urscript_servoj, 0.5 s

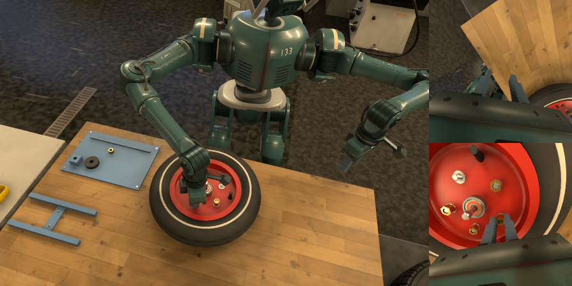R joints 100 33 -111 83 -79 76 -57, 530 -184 83, -1 0 -100, 97 24 -1, 16. L joints 100 61 -88 111 -81 98 90, 418 269 196, 0 -1 -100, 63 -78 1, 39. Torso joints 400. Base. Camera 981 -126 894, -65 -2 -76, -8 100 5
servoj([1.7374, 0.5780, -1.9385, 1.4438, -1.3868, 1.3210, -1.0017]) # right
rq_move(217) # right
servoj([1.7533, 1.0592, -1.5357, 1.9353, -1.4070, 1.7097, 1.5734]) # left
rq_move(164) # left
set_torso([0.400])
set_base([0.000, 0.000, 0.0000])

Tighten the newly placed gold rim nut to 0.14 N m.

servoj([1.7705, 0.5685, -1.9918, 1.4472, -1.3506, 1.2838, 0.1664]) # right
rq_move(226) # right
servoj([1.7523, 1.0597, -1.5362, 1.9349, -1.4073, 1.7090, 1.5725]) # left
set_base([0.000, 0.000, 0.0002])
